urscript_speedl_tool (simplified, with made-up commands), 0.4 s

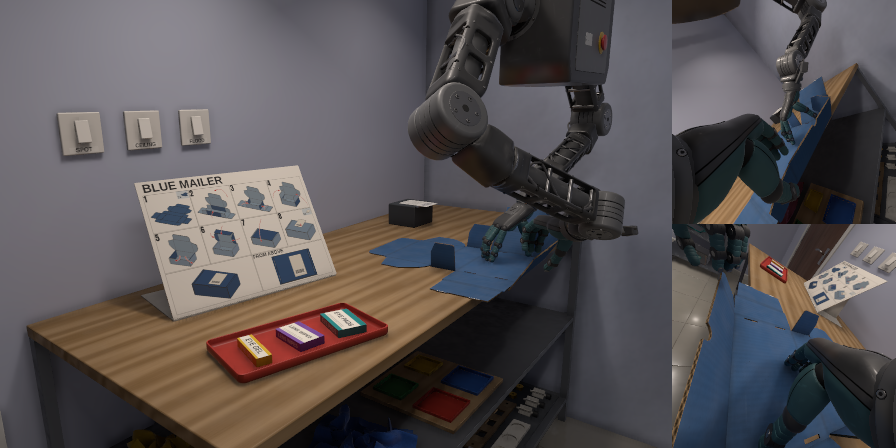R 453 397 1306, 0 100 1, -95 0 -31, 96, tips 15 -12 123, 21 106 124, 4 106 125, -13 107 122. L 450 335 1086, -15 89 42, 13 44 -89, 44, tips 15 -17 125, 21 -76 126, 4 -77 126, -12 -77 122. Base. Camera 1194, -1 23 97, 100 2 0

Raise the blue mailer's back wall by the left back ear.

right: speedl(in_tool([0.000, 0.000, 0.000, 0.00, 0.00, 0.00]), a=5)
right: rq_move(0)
right: set_thumb([0.000, 0.000, 0.000])
right: set_index([0.000, 0.000, 0.000])
right: set_middle([0.000, 0.000, 0.000])
right: set_ring([0.000, 0.000, 0.000])
left: speedl(in_tool([-0.077, -0.015, 0.093, 0.01, 0.14, -0.07]), a=5)
left: rq_move(137)
left: set_thumb([0.000, 0.000, 0.000])
left: set_index([0.000, 0.000, 0.000])
left: set_middle([0.000, 0.000, 0.000])
left: set_ring([0.000, 0.000, 0.000])
set_base([0.000, 0.000, 0.000])
